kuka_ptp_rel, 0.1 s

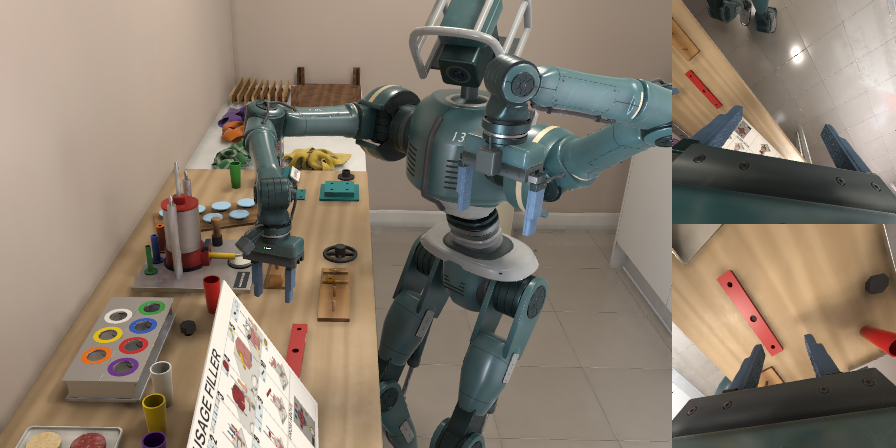R joints 98 21 -104 82 -83 77 33, 525 -68 115, 6 3 -100, 45 -89 0, 56. L joints -21 129 43 92 -52 103 -152, 400 338 389, 0 0 -100, 0 100 0, 110. Torso joints 408. Base. Camera 1224 864 826, -61 -66 -43, -73 68 1

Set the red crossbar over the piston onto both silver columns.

R: PTP_REL {A1 -1.40, A2 -2.97, A3 -0.03, A4 -3.12, A5 0.07, A6 0.18, A7 -3.83}
